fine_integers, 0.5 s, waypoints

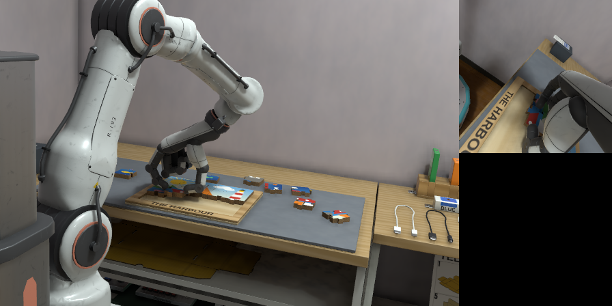R 533 3 28, -3 2 -100, -1 100 2, 23, tips 24 37 155, 24 98 156, 9 64 89, -14 60 80, -31 60 72. Base. Camera -592 -445 434, 93 27 -24, 29 -95 8
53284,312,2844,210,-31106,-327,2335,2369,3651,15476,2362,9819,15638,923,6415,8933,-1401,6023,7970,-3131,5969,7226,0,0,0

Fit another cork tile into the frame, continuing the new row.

53289,201,2461,216,-31232,-299,2186,2371,3551,15478,2378,9916,15648,925,6423,8934,-1439,5974,7974,-3057,5920,7253,3,-6,0
